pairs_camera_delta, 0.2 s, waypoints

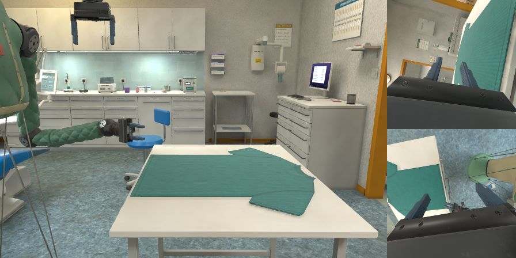R -336 -298 982, 1 100 6, -100 2 -8, 110. L -232 16 1305, 86 11 -49, -1 98 20, 44. Base. Camera 1228, 0 -98 -20

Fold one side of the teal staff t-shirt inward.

R: position x=+0 y=+0 z=+0 | L: position x=+0 y=+0 z=+1 | base forward=+73 left=+22 turn_left=+0.1
